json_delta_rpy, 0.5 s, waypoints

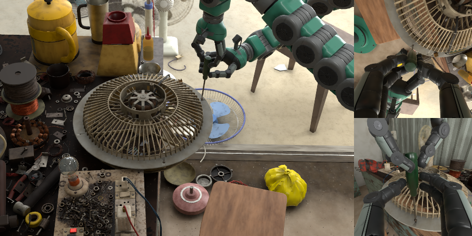R 773 -60 184, 50 86 1, 86 -50 6, 24, tips 0 -21 146, 12 20 147, -12 20 147. L 777 -56 227, 5 -1 -100, 98 -17 5, 12, tips 0 14 145, 12 -18 146, -12 -12 145. Camera 435 1195 1163, 24 -70 -67, -94 -35 3

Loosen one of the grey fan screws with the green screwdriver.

{"right": {"grip": 0.24, "thumb": {"thumb_x": 0.0, "thumb_y": -2.8, "thumb_z": 0.0}, "index": {"index_x": 0.0, "index_y": 3.6, "index_z": 0.0}, "middle": {"middle_x": 0.0, "middle_y": 4.3, "middle_z": -1.0}}, "left": {"position": {"x": 0.9, "y": 0.2, "z": -1.0}, "rotation": {"roll": 0.0, "pitch": 0.0, "yaw": -1.5}, "grip": 0.00, "thumb": {"thumb_x": 0.0, "thumb_y": -17.6, "thumb_z": -8.2}, "index": {"index_x": 0.0, "index_y": 16.6, "index_z": -5.8}, "middle": {"middle_x": 0.0, "middle_y": 9.6, "middle_z": -3.8}}}
